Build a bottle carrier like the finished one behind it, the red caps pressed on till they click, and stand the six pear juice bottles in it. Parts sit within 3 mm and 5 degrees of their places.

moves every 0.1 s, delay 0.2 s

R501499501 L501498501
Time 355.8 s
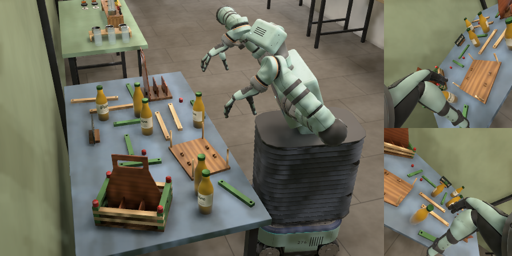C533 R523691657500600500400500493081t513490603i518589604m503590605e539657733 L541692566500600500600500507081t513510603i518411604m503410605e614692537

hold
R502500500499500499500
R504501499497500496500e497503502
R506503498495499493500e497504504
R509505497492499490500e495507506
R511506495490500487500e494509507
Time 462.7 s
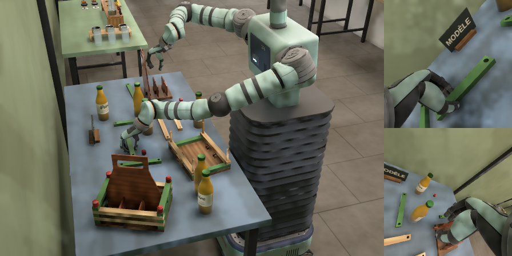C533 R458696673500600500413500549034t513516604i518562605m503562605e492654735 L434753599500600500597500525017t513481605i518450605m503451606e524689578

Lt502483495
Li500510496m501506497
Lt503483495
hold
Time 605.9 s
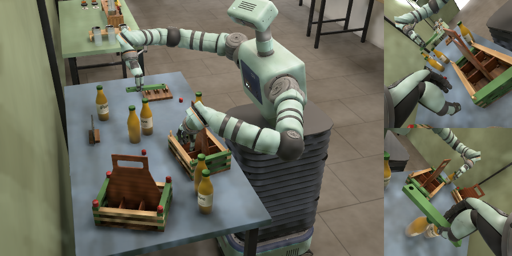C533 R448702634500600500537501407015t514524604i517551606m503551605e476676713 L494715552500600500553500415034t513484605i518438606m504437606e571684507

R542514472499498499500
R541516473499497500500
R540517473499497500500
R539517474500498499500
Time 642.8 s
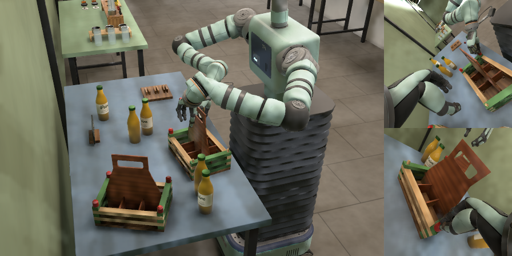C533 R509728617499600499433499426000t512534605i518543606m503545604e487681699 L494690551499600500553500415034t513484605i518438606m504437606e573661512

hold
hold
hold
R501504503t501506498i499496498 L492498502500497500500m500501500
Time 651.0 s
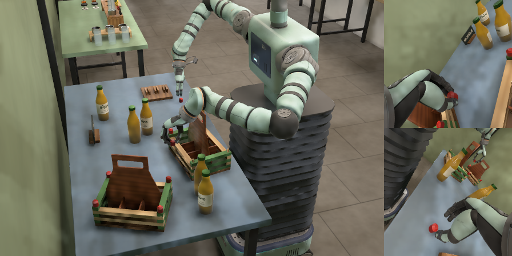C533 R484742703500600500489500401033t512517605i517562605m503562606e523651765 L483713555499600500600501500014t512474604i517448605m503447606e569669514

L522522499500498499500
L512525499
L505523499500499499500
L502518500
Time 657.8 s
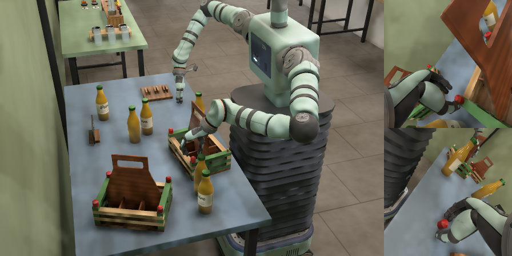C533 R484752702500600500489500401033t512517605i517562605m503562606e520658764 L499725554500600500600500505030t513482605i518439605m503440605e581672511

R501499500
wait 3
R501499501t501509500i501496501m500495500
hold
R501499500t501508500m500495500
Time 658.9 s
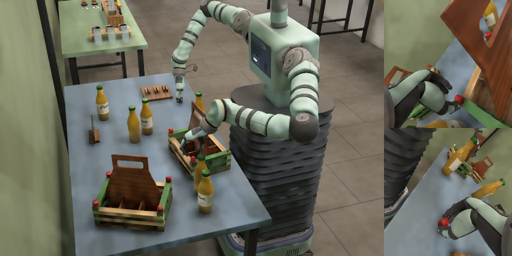C533 R484752703500600500489500401018t514525605i518557606m503555606e520658764 L499725554500600500600500505030t513482605i517439605m503440605e581672511

hold
Rt500502499i500496499
Rt500504498
Ri500495499
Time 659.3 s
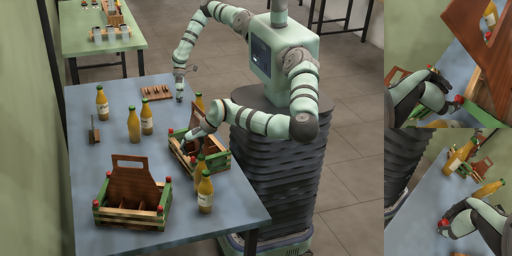C533 R484752702500600500489500401015t514525605i517553605m503552605e520658764 L499725554500600500600500505030t513482605i517439605m503440605e581672511

Rt500505498
R501497500t500506499i500495499 L501497500t500502500i500498500m500498500
R501489500 L501490499500501500500t500508500i500492500m500492500
R501478499 L502481497500503500500t500512500i500489500m500488500
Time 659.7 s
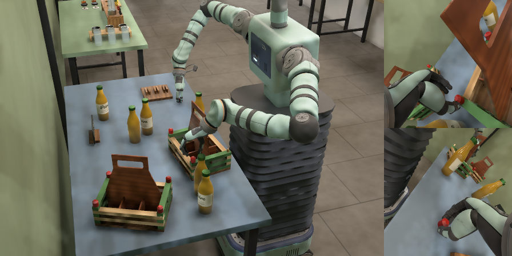C533 R484752702500600500489500401014t513526604i518552606m503552605e520658764 L499725554500600500600500505030t513482605i517439605m503440605e581672511

R502466497500499500500 L505472490500504500500
R503457494 L507467483500505500500
R505452488500499500500 L510470476501506500500i500498500
R507450482500498500500 L511475470501506500500
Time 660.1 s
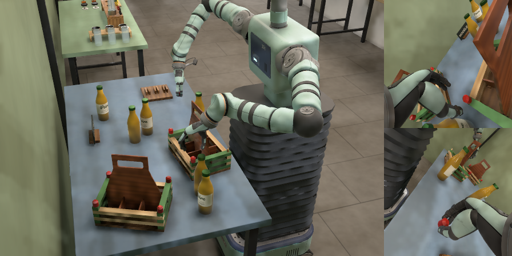C533 R484741702500600500490500401013t513527604i518552606m503552605e522652765 L500716551500600500600500500051t512492605i518429605m503429605e583666510

R510452475 L511480469500505500500
R512457469 L510486473500504500500
R514464463499498499500 L507496479500503500500
R515469458499498499500 L505504486500502500500
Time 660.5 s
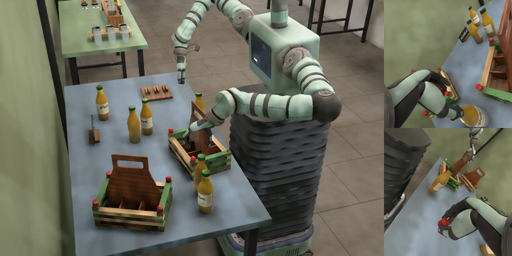C533 R488718691500600501491501400013t513527604i518552606m503552605e526640765 L504706538500600500600500491054t513494605i518428605m503428605e595650509

R516475455 L503505492
R517479453500499500500e470508484 L502501498500501500500
R519483452499498500500e464512477
R519487451e460514470
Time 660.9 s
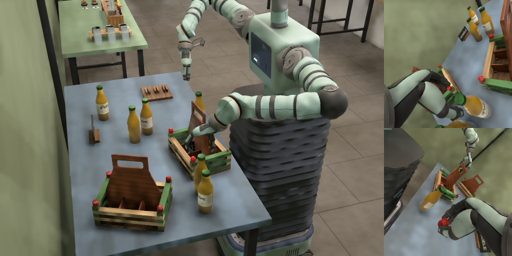C533 R494708674500600501493501400013t513527604i518552606m503552605e521642762 L506707534500600501599500489054t513494605i518428605m503428605e597649509

R519490450499499499500e458516465 L501499500
R520493450e458516457
R519495449499499500500
R519498449
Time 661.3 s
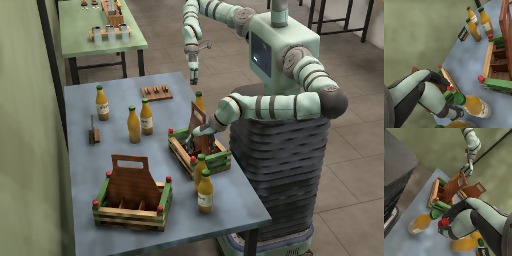C533 R502703652500600501496501400013t513527604i518552606m503552605e503647749 L506707534500600501599500488054t513494605i518428605m503428605e598649509

R520498450499499500500
R520499450499498500500
R519501450
R519502450500499500500
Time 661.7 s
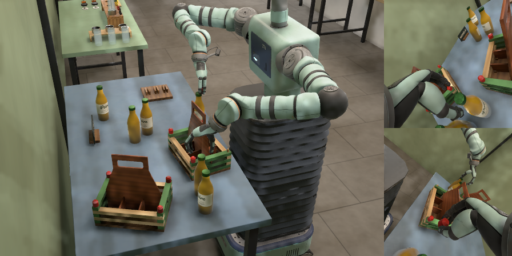C533 R510703629500600500498500400013t513527604i518552606m503552605e488653725 L505707534500600501599500488054t513494605i518428605m503428605e598649509

R519504451500499500500
R519505451499499500500
R518507451499499499500
R518509452499499499500
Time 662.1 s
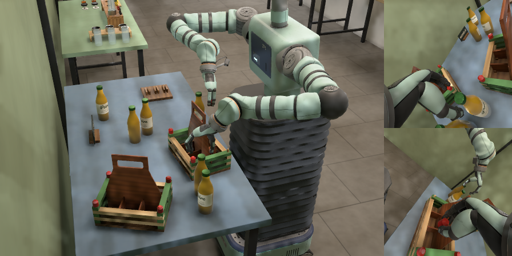C533 R518704606500600501500501400013t513527604i518552606m503552605e482655698 L506707533500600501599500488054t513494605i518428605m503428605e598649509

R518512453499499500500
R516515455499499500500
R514519460499499500500
R512523466499499500500
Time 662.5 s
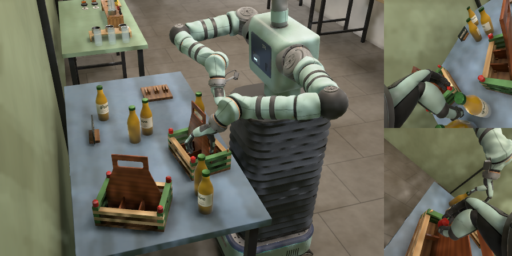C533 R526709585500600501503501400013t513527604i518552606m503552605e486659674 L506707534500600501599500488054t513494605i518428605m503428605e598649509

R509525475499499500500
R506525484
R503523493
R500519498499500500500
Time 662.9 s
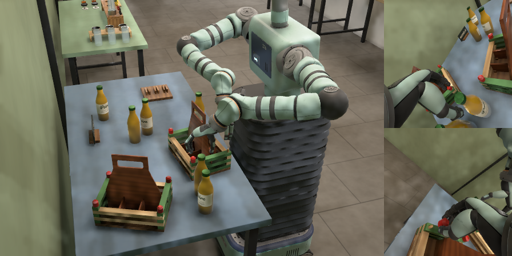C533 R531721570500600501504501400013t513527604i518552606m503552605e495668658 L506707533500600501599500488054t513494605i518428605m503428605e598649509

R500511500
hold
hold
hold
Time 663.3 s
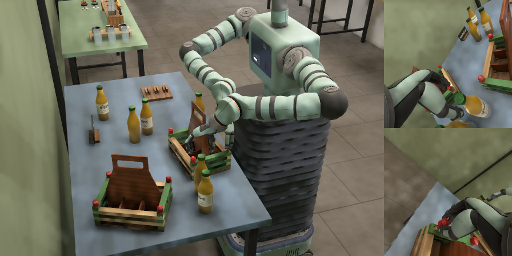C533 R531727569500600500505500400013t513527604i518552606m503552605e497672657 L506707534500600501599500488054t513494605i518428605m503428605e598649509

hold
R500498502 L501498502
R500498503 L500498503
R500498503 L500498503
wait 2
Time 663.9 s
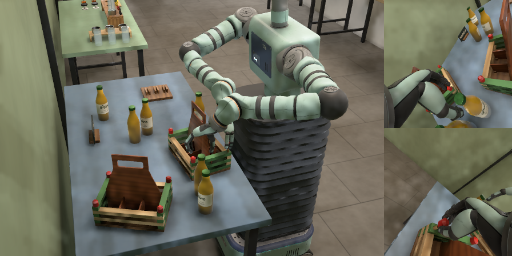C533 R531726569500600500504500400013t513527604i518552606m503552605e496672658 L506707534500600501599500488054t513494605i518428605m503428605e597649509

hold
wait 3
R501501503498500499500
R501504504496500499500
R501507503
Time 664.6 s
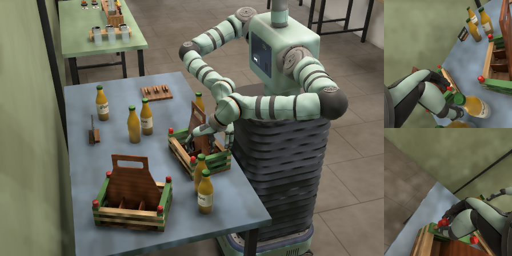C533 R531727569501600499504499400013t513527604i518552606m503552605e496673659 L506707534500600501599500488054t513494605i518428605m503428605e597649509

R501508502
R501505501
hold
hold
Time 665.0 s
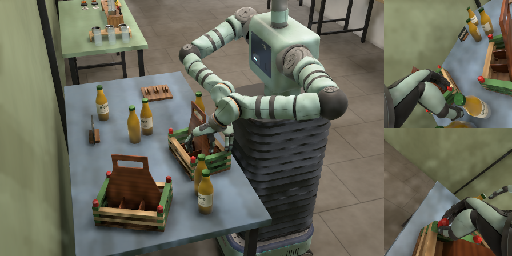C533 R531730570501600497504497400013t513527604i518552606m503552605e496676660 L505707534500600501599500488054t513494605i518428605m503428605e597649509

R501499502499500500500
hold
hold
hold
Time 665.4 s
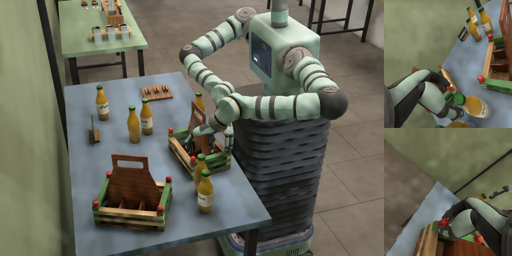C533 R531730570501600496504496400013t513527604i518552606m503552605e496677660 L506707534500600501599500488054t513494605i518428605m503428605e597649509

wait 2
R500501501t500500501i499500500
R500503501t501500500i500499500
Rt500499500i500501500m500501500
Rt500499499i500502500m500502500
R501497501t500498500i500502500m500503500
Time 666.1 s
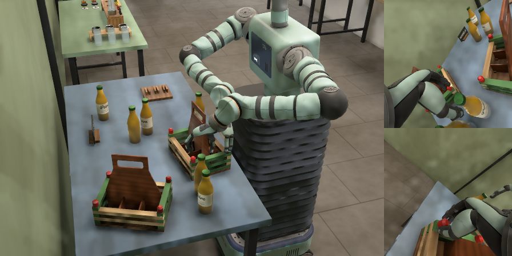C533 R531731570501600496505496400015t512525605i518553606m503552605e496677660 L506707534500600501599500488054t513494605i518428605m503428605e597649509

R501495501t500497500i500503500m500504500
R501488501502500500500t500497500i500504500
R502483501504500501500
R502488501
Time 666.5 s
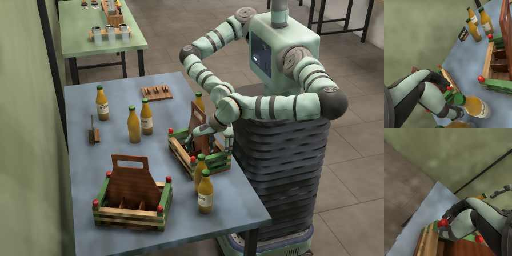C533 R531731570501600496505496400019t512524604i518555606m503555605e496677660 L506707534500600501599500488054t513494605i518428605m503428605e597649509

R502495501t500499500i500500499m500501500
hold
hold
R500497501t500503500i500497500m500498500
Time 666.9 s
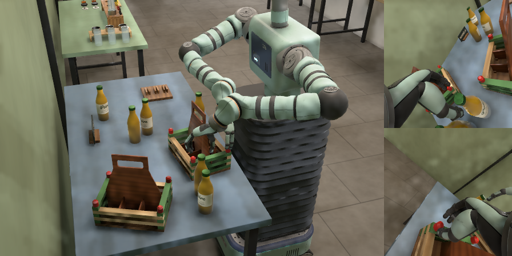C533 R532727570500600500504500400024t512522604i518558605m503557605e496673658 L506707534500600501599500488054t513494605i518428605m503428605e597649509

Rt500505500i500496500m500496500
Rm500496500
Rt500504500i500496500m500496500
R501500502t500504500i500496500m500496500
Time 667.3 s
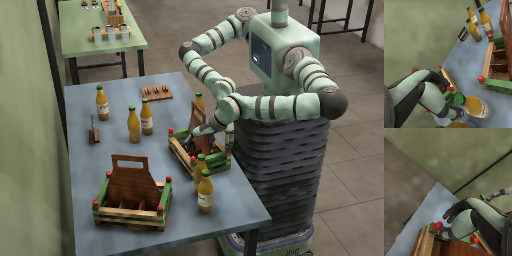C533 R531726570500600500505500400018t512524604i518555605m503555605e496673658 L505707534500600501599500488054t513494605i518428605m503428605e597649509

R501501502t500504500i500496500m500495500
R501501501t500504500i500496500m500495500
R501502501t500504500i500496500m500495500
R501505501t500504500i500496500m500495500
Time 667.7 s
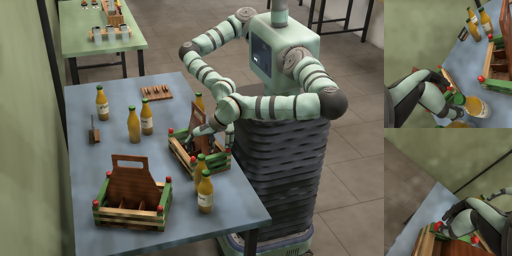C533 R532727570500600500505500400009t513529604i518550605m503550605e496673659 L506707534500600501599500488054t513494605i518428605m503428605e597649509

R500508501t500504500i500495500m500495500
R500510502t500499500i500495500m501500500
R501512502501500500500t501508498i500497499m501498499
Rt501509497i499497498
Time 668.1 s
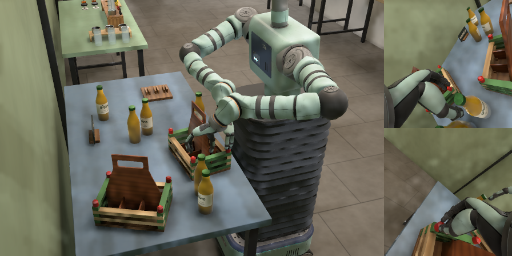C533 R532728569500600499505499400004t512530605i518546606m503547605e496674658 L506707534500600501599500488054t513494605i518428605m503428605e597649509

R501511503
hold
R501511502
hold
R501513502
